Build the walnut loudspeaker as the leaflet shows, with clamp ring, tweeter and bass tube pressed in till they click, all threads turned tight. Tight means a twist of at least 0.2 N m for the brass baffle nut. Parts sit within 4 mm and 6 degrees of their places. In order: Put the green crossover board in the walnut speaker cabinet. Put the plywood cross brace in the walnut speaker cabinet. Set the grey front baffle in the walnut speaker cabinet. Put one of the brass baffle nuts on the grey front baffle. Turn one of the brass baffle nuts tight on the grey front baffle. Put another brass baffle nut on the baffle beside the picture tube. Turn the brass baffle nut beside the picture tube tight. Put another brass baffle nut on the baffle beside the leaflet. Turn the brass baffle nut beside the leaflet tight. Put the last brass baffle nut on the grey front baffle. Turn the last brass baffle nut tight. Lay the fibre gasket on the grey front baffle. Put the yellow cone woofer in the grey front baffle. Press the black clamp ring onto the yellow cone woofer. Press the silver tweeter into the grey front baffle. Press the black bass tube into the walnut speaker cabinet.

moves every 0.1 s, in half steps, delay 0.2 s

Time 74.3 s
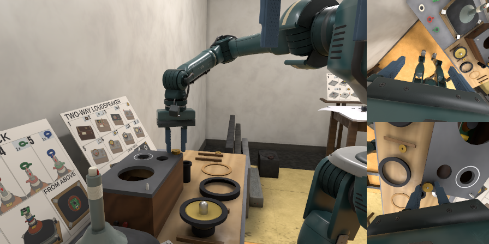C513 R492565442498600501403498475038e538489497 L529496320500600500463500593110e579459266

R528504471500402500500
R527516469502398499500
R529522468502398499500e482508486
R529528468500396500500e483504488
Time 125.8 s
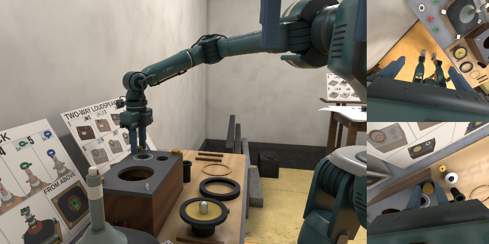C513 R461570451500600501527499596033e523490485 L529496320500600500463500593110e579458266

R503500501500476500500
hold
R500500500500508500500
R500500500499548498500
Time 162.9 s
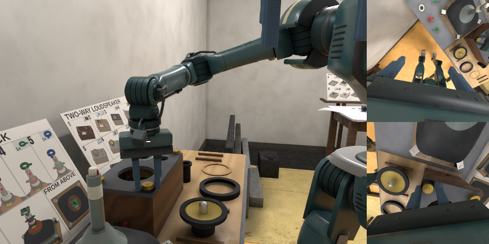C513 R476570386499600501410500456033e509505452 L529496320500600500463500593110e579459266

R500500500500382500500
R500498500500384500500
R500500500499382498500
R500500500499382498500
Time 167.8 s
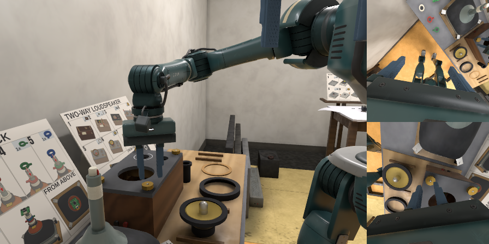C513 R480563392499600501403500477028e512503463 L529496320500600500463500593110e579459266

R557510588
R558514585
R558516587
R556518586
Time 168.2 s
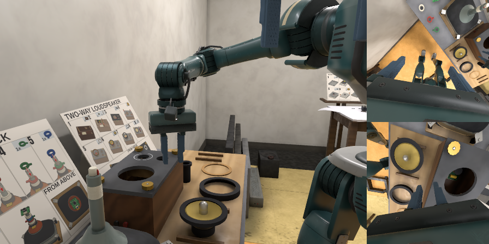C513 R493564412499600501403500477028e523499482 L529496320500600500463500593110e579459266

R556520586
R555522584499500498500
R555524584
R555524584
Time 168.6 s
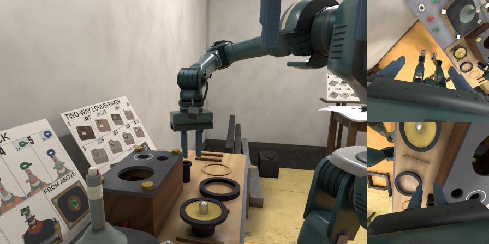C513 R506568431500600501403500476028e539492498 L529496320500600500463500593110e579459266

R555526584500500500500
R554528583
R554530583
R552530584e559456516
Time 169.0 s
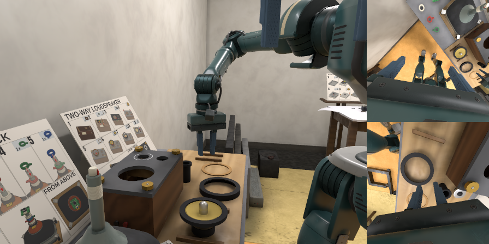C513 R518574449500600501403500476028e554480506 L529496320500600500463500593110e579459266

R551532582498500501500e551462508
R551536582
R551540582
R547542577
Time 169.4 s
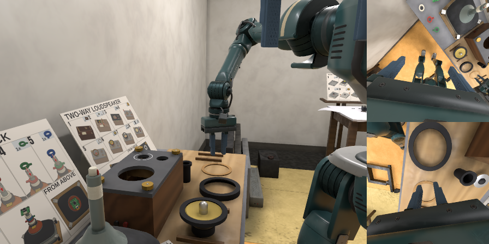C513 R530581468500600500403500475028e565471508 L530496320500600500463500593110e579459266

R541544565
R531542549
R519534529
R509524513
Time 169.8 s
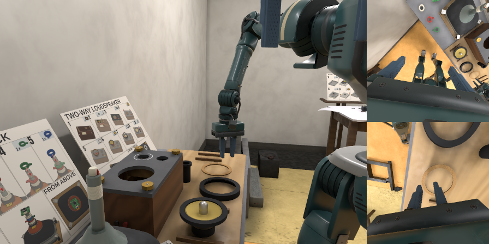C513 R541591484500600500403500475028e566469508 L530496320500600500463500593110e579459266

R503512505
R501504502
hold
hold
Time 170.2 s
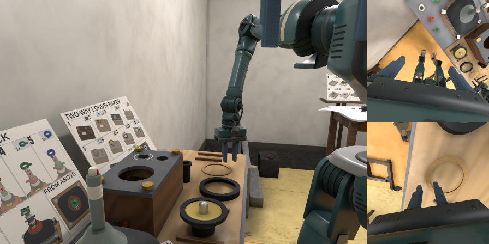C513 R542595486500600500403500475028e564471508 L529496320500600500463500593110e579459266

hold
R499514498
R497526499502500499500
R498528501
R500522500
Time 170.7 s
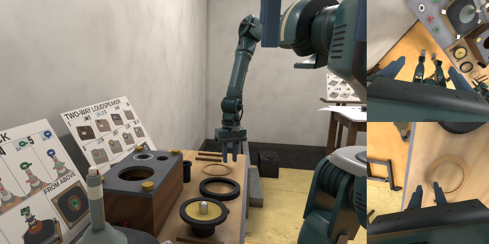C513 R542597486500600500403500475028e562473507 L530496320500600500463500593110e579459266

R500516500
R500512500
hold
R500502500
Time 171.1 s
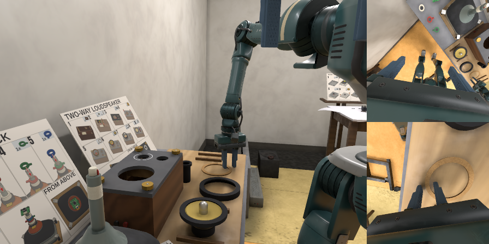C513 R542601486500600501403500475028e559477507 L529496320500600500463500593110e579459266

hold
hold
R500502500500500500472
hold
hold
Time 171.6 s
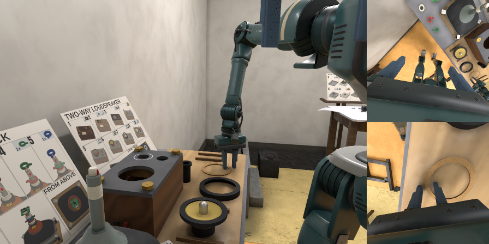C513 R542602486500600501403500475025e559477507 L529496320500600500463500593110e579459266

hold
hold
R501502502
hold
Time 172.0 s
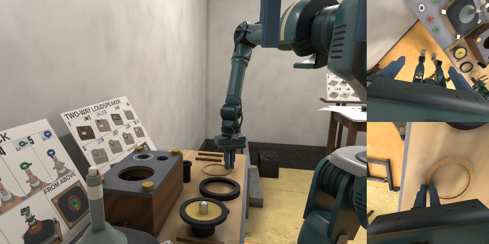C513 R542602486500600501403500475009e559477507 L529496320500600500463500593110e579459266

hold
R501484502
R500460500
R495432494
R488412486
R478406473
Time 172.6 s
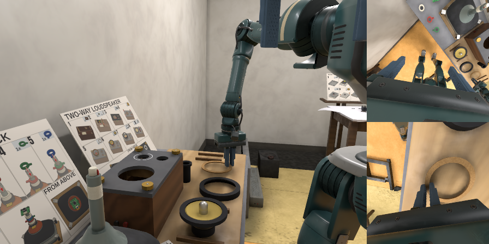C513 R542596486500600501403500475009e565470508 L529496321500600500463500593110e579459266

R467410460
R457422448
R449434438
R444446432500498500500
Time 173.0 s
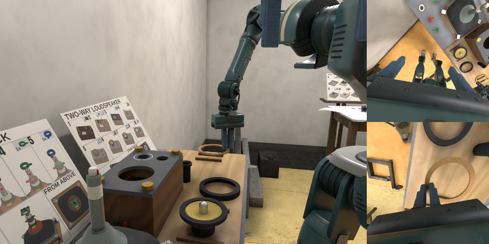C513 R534574478500600501403500475009e572461507 L530496320500600500463500593110e579459266

R437458426
R434468421
R433476422
R432484420500498500500
